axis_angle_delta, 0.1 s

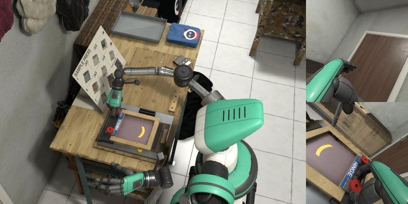R 605 -210 87, 1 -1 -100, -5 100 -1, 26, tips 15 25 124, 24 65 125, 6 67 125, -10 43 56, -22 42 51. L 450 326 457, 99 -12 -9, -15 -89 -44, 96, tips 15 12 123, 21 -106 124, 4 -106 125, -13 -107 122, -28 -104 102. Base. Camera 166 878 1640, 14 -61 -78, -96 -26 4

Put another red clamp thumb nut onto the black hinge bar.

right position: 0.0 0.0 -0.1; rotation: -0.04 0.05 -1.00 1.2; gripper: 1.1; thumb: 0.3 2.8 -0.9; index: -0.2 -1.3 -0.4; middle: 0.0 -1.3 -0.5; ring: 0.0 0.0 0.0; little: 0.1 -0.1 0.0
base: 0.0 0.0 0.0
